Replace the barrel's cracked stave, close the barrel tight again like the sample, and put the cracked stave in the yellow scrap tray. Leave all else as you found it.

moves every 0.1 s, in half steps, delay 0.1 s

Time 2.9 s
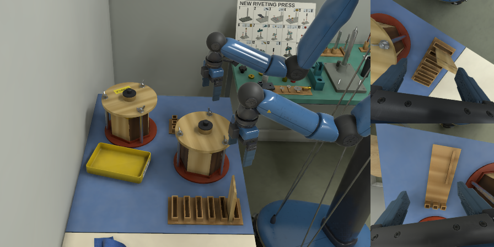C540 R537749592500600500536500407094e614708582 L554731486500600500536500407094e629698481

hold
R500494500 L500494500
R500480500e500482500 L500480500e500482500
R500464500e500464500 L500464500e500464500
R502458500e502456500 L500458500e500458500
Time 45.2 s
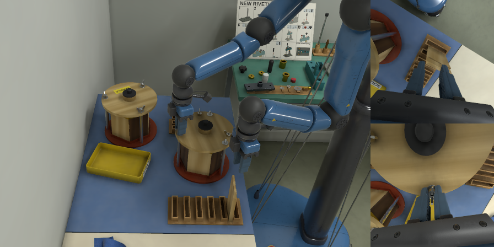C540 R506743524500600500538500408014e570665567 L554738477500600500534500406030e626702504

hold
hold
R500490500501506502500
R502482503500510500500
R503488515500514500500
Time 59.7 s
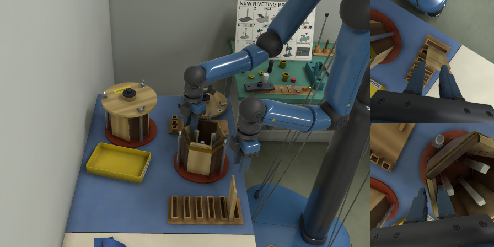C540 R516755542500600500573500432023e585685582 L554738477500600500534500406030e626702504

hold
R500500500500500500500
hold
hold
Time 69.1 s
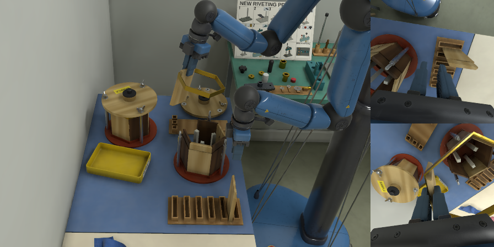C540 R509704560479597492572510431011e585688590 L552738494500600499491499400022e628702502

R481492604505500507500 L482504606502584499500
R482492603505502504500 L482504606503586500500
R483492600505502504500 L482508603503582500500
R484492592505502504500 L486518591500574500500
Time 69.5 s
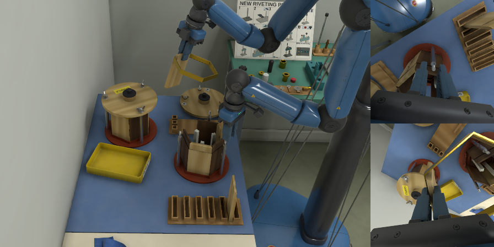C540 R505703584474596495571516431011e586690600 L548740517500600499433500426022e623702501

R489492579506502501500 L487526575500564500500
R492492555 L491524550503546500500
R495496531 L495516528503528500500
R499498513 L498508511
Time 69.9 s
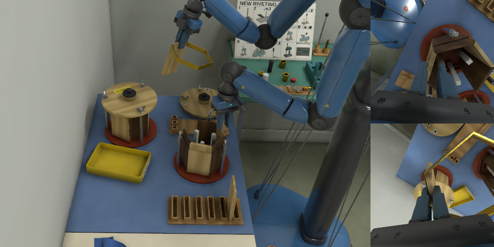C540 R502701601472596498570519431011e585689606 L545744534500600499406500465022e617702503

L500502503501504502500
hold
R502496499500500500500
hold
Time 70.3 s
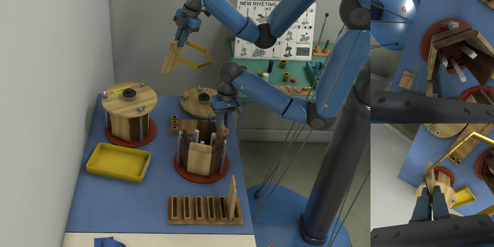C540 R501701603472596499570519431011e584689607 L545746535499600500404499471022e616702503

R502498499
hold
hold
hold
hold
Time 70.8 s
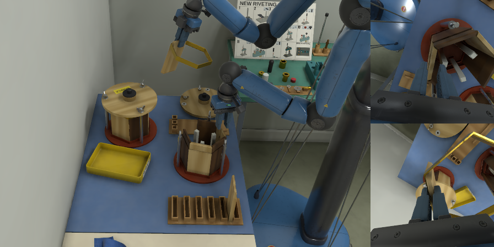C540 R502701603472596499570520431011e584689606 L545746535499600500404499471022e616702503

hold
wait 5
L500508500
L500520500
L503532500
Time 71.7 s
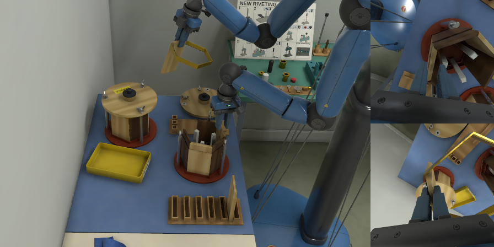C540 R502701603472596499570520431011e584689606 L544747535499600500404499471022e616702503

L503536500500498500500
L500532500
L500524500
L500512500
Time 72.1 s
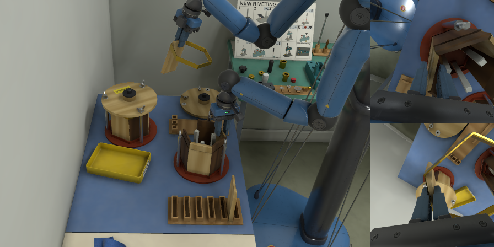C540 R502701603472596499570520431011e584689606 L545754535500600500405500470022e617702502

hold
hold
L500498500500500500478
hold
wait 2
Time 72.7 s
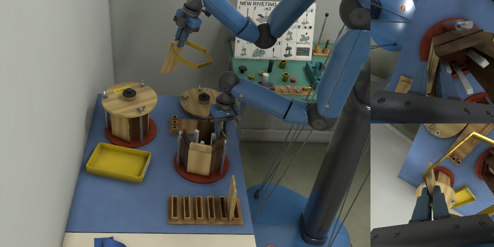C540 R502701603472596499570520431011e584689606 L544755535500600500405500470019e617702502

hold
hold
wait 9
L502496499
L502488499
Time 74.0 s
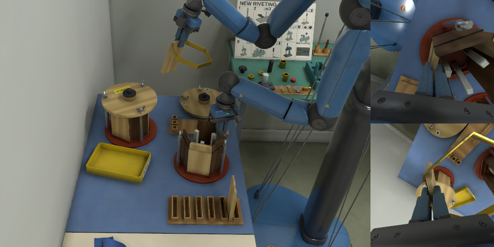C540 R502701603472596499570520431011e584689606 L544755535500600500405500470007e617702502

L503482500
L508478501
L518478505
L535482512
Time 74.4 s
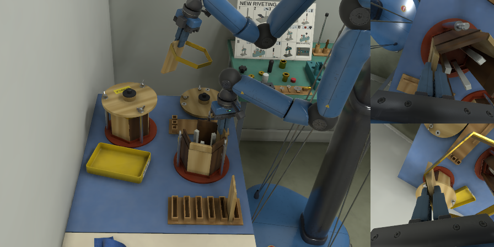C540 R501701603472596499570520431011e584689606 L546751536500600500405500470007e618702502

L552486512
L556488500
L552488480
L549488451
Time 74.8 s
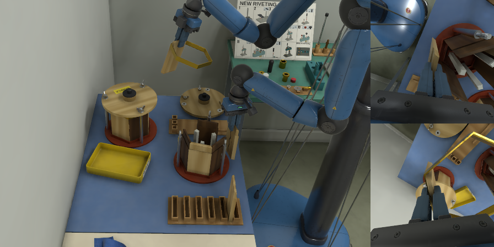C540 R502701603472596499570519431011e584689606 L556748536499600500405499470007e624702499

L546486426
L535486414
L518488411
L495492410
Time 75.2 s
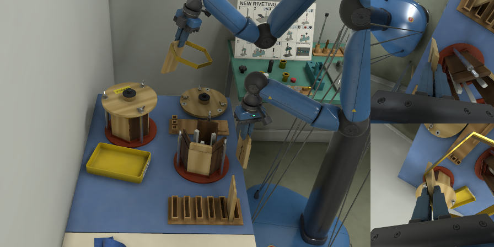C540 R502701603472596499570520431011e584689606 L565746520500600500405500470007e638700494

L477494411
L456494421
L441494434
L424494451
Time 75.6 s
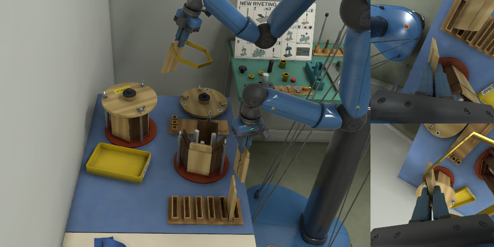C540 R502701603472596499570520431011e585689606 L559744502500600500405500470007e639700501

L409494469
L403494478
L401492482500500500500
L401492484
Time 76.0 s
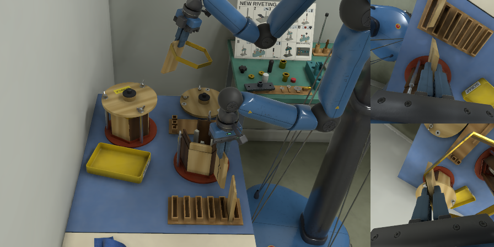C540 R502701603472596499570520431011e584689606 L539743495500600500405500470007e619702501

L401492484
L403492490501502504500
L404492499500506507500
L404492509501510512500
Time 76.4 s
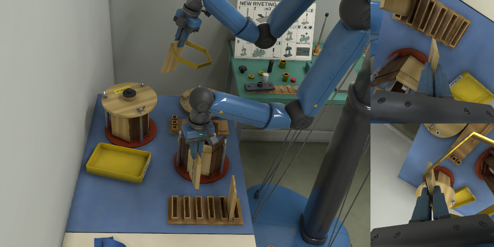C540 R501701603472596499570520431011e584689606 L516742492499600500404499471007e597699499

L406492520503512515500
L407492534503516522500
L406490544504522527500
L408490550502524528500
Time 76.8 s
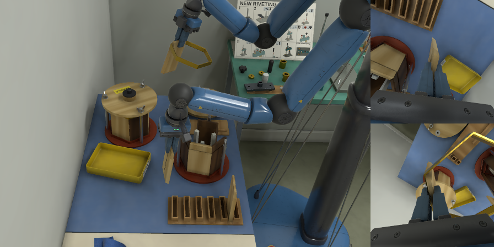C540 R501701603472596499570520431011e584689606 L495741498487599503402487482007e583695499

L409490552501522529500
L409490552499522530500
L409490552499524530500
L408488553497524531500
